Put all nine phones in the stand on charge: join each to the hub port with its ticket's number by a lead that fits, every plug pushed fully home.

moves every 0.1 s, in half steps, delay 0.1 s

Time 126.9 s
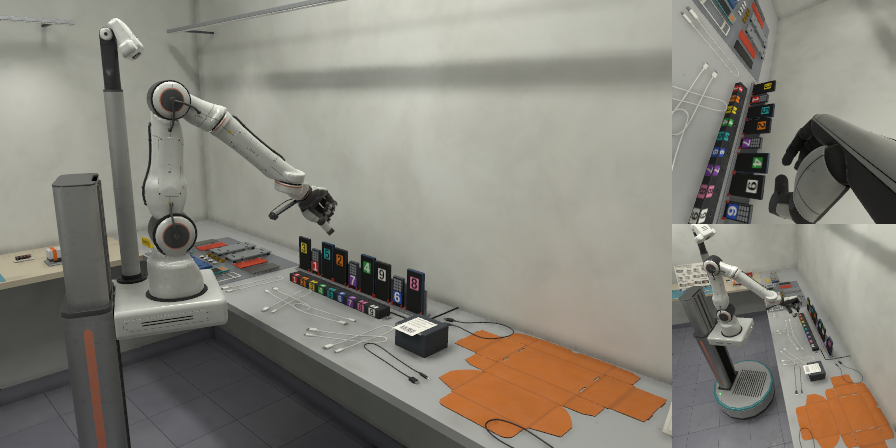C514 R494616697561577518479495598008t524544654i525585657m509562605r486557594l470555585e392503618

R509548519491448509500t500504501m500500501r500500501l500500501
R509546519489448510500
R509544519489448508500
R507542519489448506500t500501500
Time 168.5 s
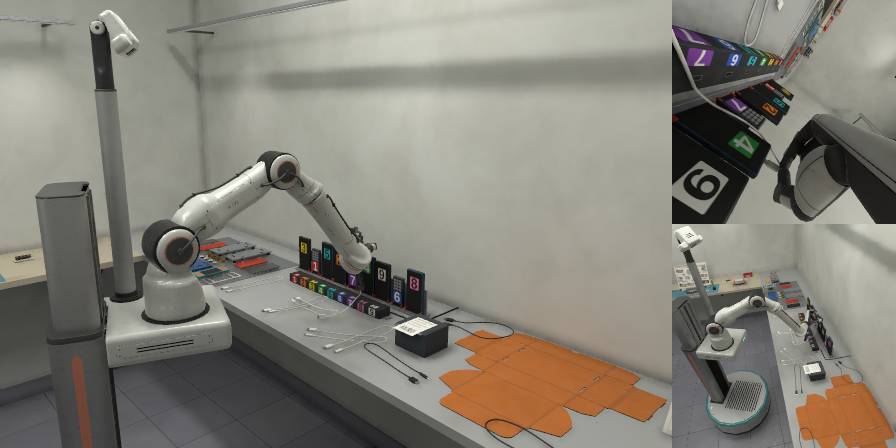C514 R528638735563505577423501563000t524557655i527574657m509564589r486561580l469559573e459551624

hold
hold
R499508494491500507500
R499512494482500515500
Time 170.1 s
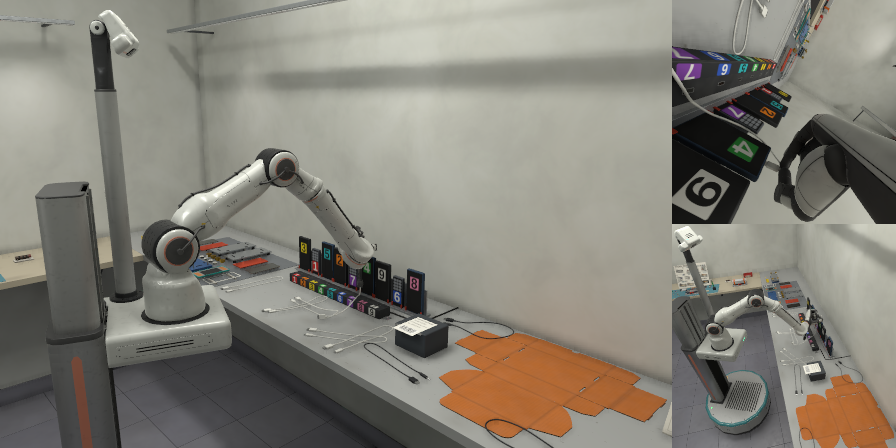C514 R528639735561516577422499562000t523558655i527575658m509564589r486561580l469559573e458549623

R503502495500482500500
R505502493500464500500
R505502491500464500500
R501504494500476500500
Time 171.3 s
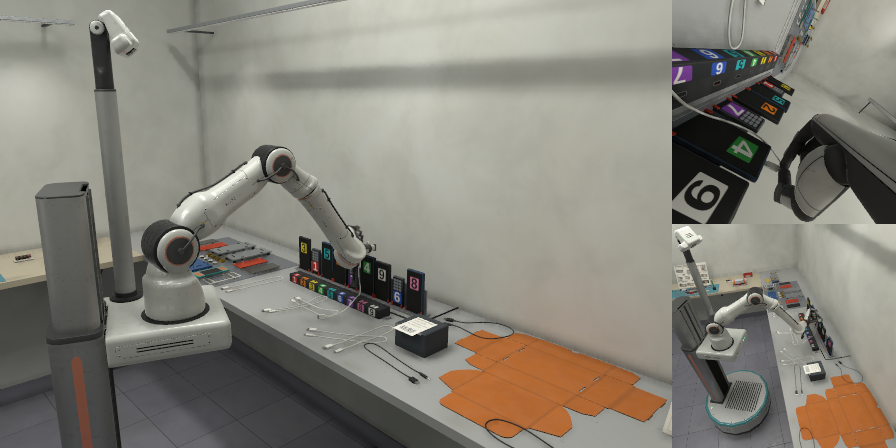C514 R528639735569516571429498570000t523557655i527575657m509564589r486561580l469559573e455546625

R505512491500474500500
R503518491498480500500
R501522494
R499526494
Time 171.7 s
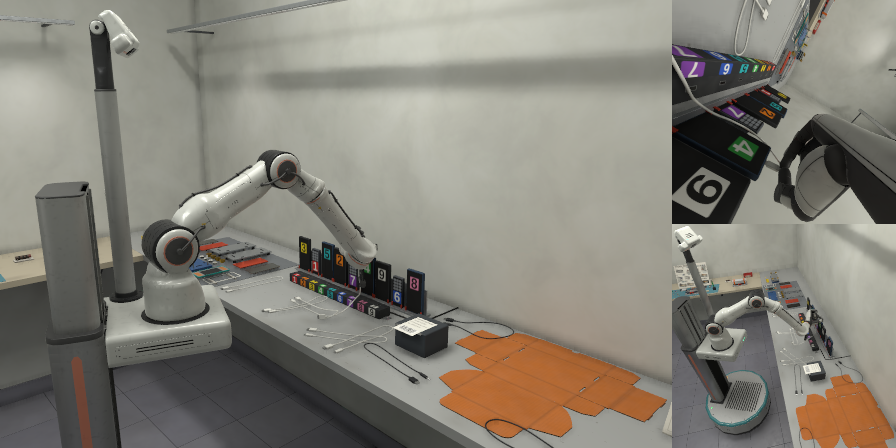C514 R528639735558515580419499559000t523558655i527575658m509564589r486561580l469559573e459550623

R497528496
R497528496
hold
hold
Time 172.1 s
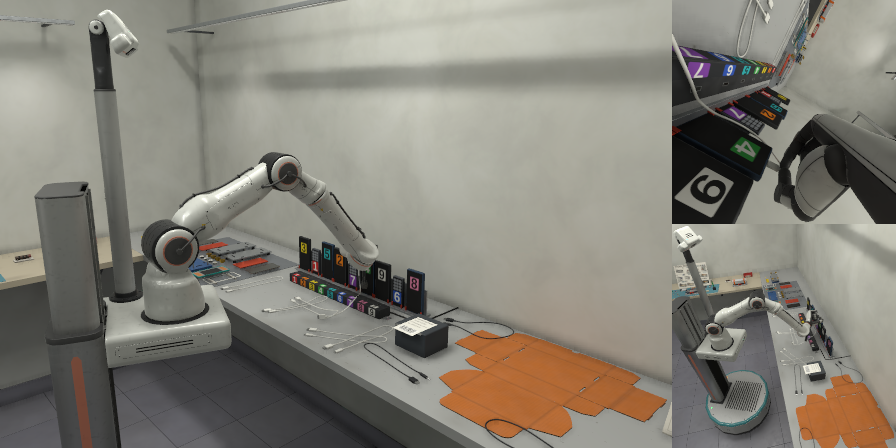C514 R528640735557515581419499558000t523557655i526576658m509564589r486561580l469559573e460552623

R497520496
R497512496
R497504496
R497498496
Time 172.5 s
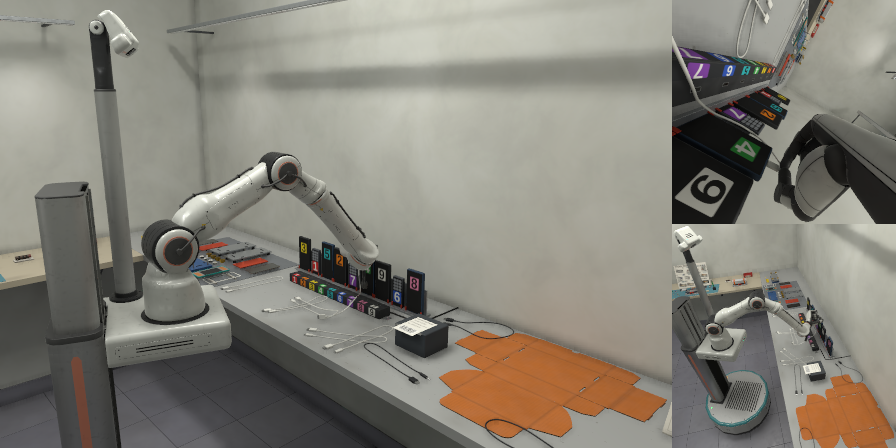C514 R529640735557516581419499558000t523557655i526575658m509564589r486561580l469559573e460551623

R497496496
hold
hold
Rt502508496i501491495m500499501r499500500
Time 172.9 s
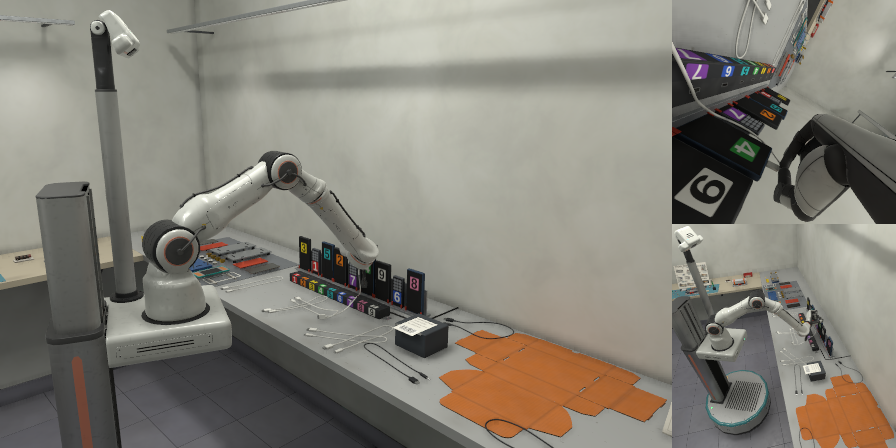C514 R528640735557516580419499558000t523557655i527575658m509564589r486561580l469559573e460550623

Rt501502498i500498497m500498507r500500504l500500503
Rt501495499i499506498m500498514r500495508l502496507
Rt501492500i499508499m500499509r500498507l502495508
Rr500499504l501498508
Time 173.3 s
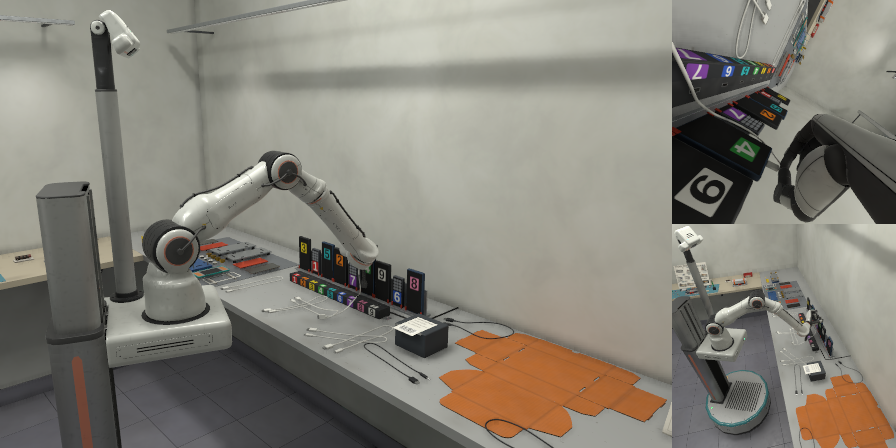C514 R528639735557516580419499558000t524557654i526577656m509562597r486559584l469558576e460550623

Rm499500503r500500503l500500505
Rt500499500r500500503
Rm500500503r500500503
Rm500500502r500500503
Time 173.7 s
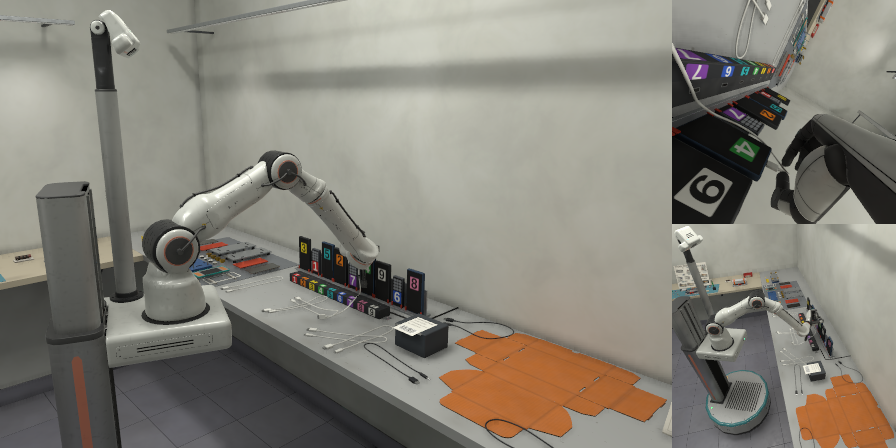C514 R528639735557516580419499558002t524549655i525584657m509561603r486558590l469555584e460550623

R497496494
R494494491r500499502
R492490487
R484480476m500501501
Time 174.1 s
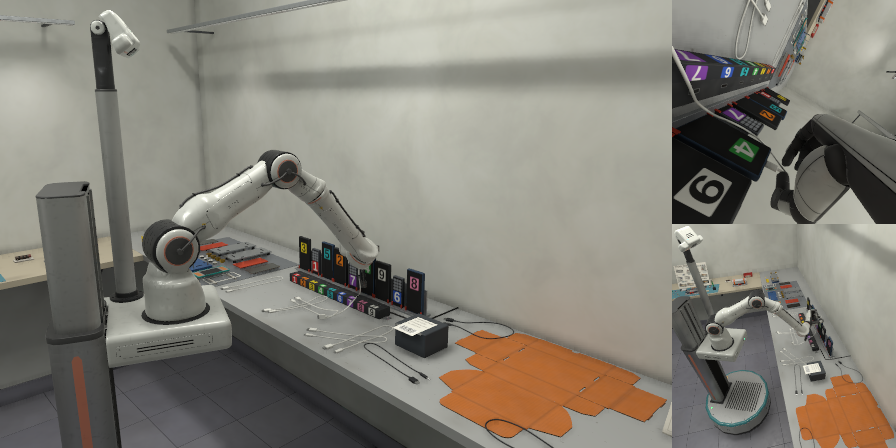C514 R528639734557516580419499558002t524549654i525584657m509561605r486557593l470555584e459550622

R476468461500500502500
R472464450496502513500
R479474447487508530500
R488488449483514543500
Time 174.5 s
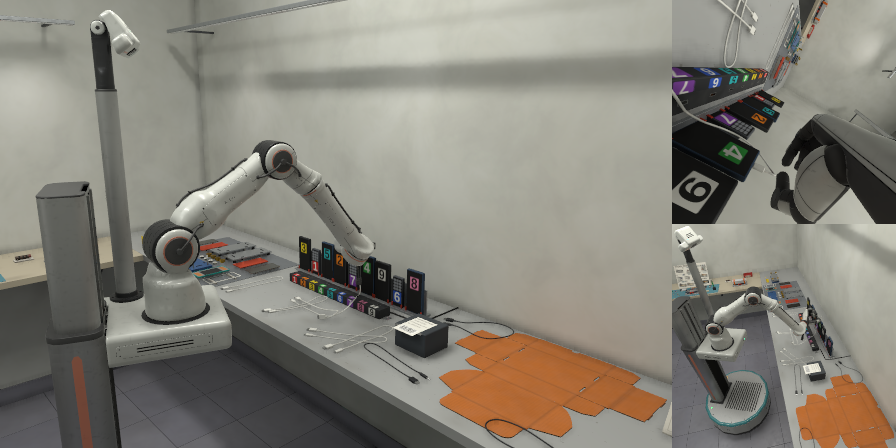C514 R523634727557519580419496559002t524549654i525584657m509562605r486557594l470555584e456541618

R493502455481518548500
R497512458481518548500
R499514458481520548500
R501518455481522548500
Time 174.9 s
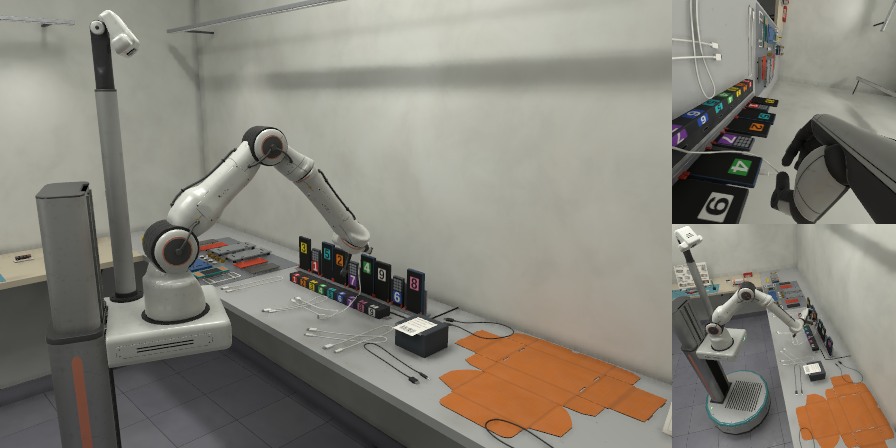C514 R522636717555548568431479570002t524549654i525584657m509562605r486557594l470555584e451532612

R499518458483524545500
R501520455485528545500
R501520455485530545500
R501522453485530545500
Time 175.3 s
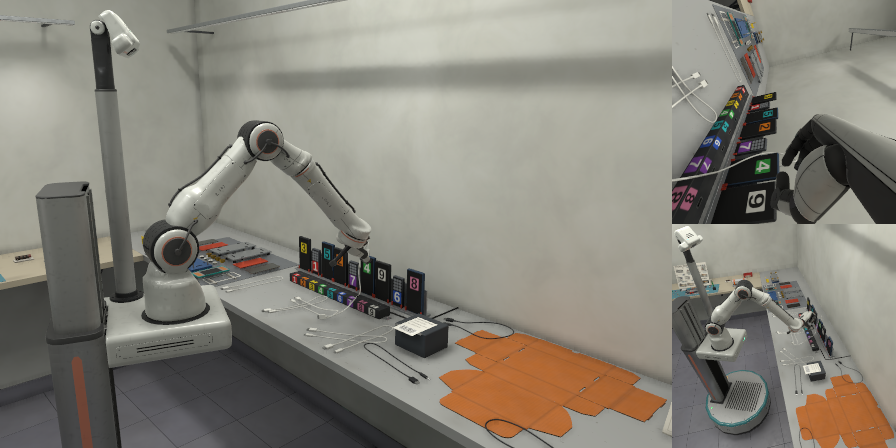C514 R521642707544573552455469583002t524549654i525584657m509562605r486557594l470555584e449529609

R501522455486530543500
R501522455488532540500
R499524454488534540500
R498524452488536540500
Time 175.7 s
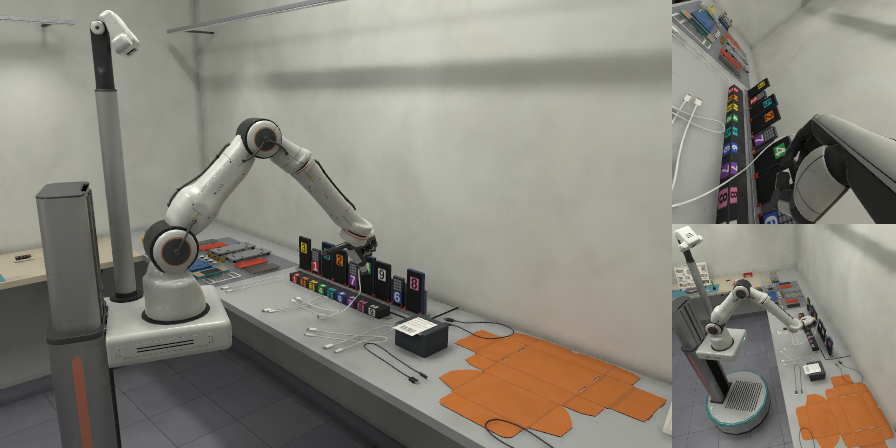C514 R521648696526590535486468594002t524549654i525584657m509562605r486557594l470555584e448527607

R500524451488538538500m499500500
R500526451490538536500
R499526454491538534500i501500500
R498524452491540534500
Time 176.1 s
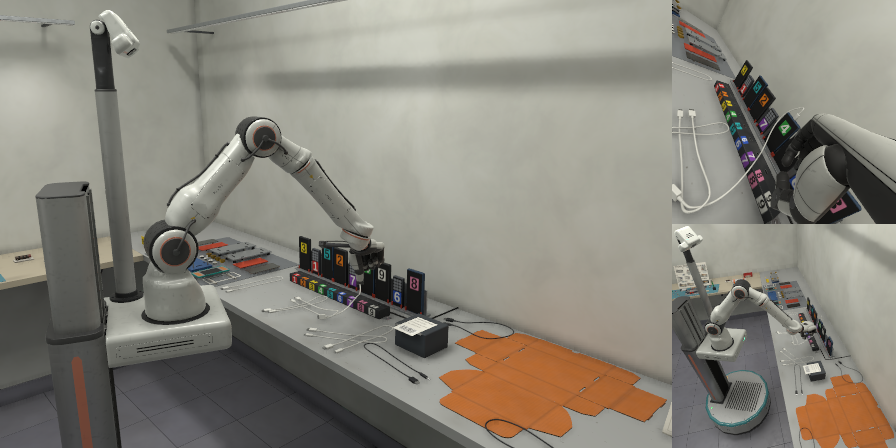C514 R520655685506597523522477595002t524549654i525584657m508562605r486557594l470555584e449526605

R498524452491542534500
R498524452491542532500
R499524454493542530500
R497522456494540527500
